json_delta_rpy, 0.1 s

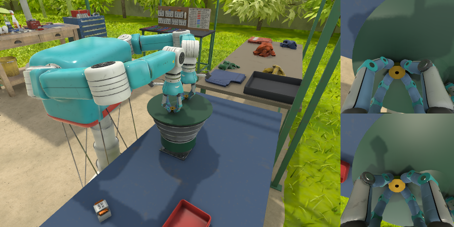R 429 -55 268, 1 0 -100, 56 83 1, 21, tips 0 -18 121, 17 0 121, 0 17 122, -17 0 121. L 457 69 269, -1 0 -100, 83 -55 -1, 21, tips 0 17 123, 17 0 122, 0 -18 122, -17 0 122. Base. Camera 629 -704 679, -26 80 -54, 95 31 1

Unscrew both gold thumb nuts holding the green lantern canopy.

{"right": {"rotation": {"roll": 0.1, "pitch": 0.1, "yaw": 10.7}, "grip": 0.05}, "left": {"rotation": {"roll": 0.2, "pitch": 0.0, "yaw": 10.9}, "grip": 0.05}}
